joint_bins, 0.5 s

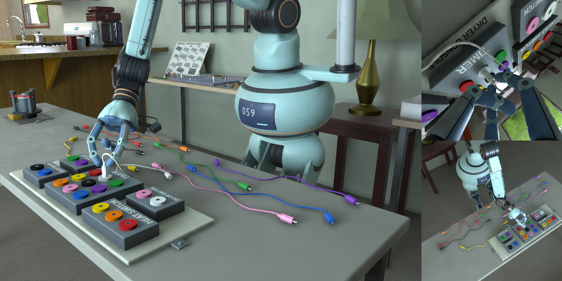R joints 11 49 105 -61 -31 26, 583 -8 783, 57 33 -75, 66 37 66, 24, tips 0 29 102, 14 8 147, -14 8 146. Torso joints 271. Base. Camera 977 730 1068, -67 -68 -28, -71 70 -1

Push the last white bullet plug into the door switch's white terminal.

132 93 168 153 140 123 44 128 128 128 128 128 128 128 128 128 128 128 128 128
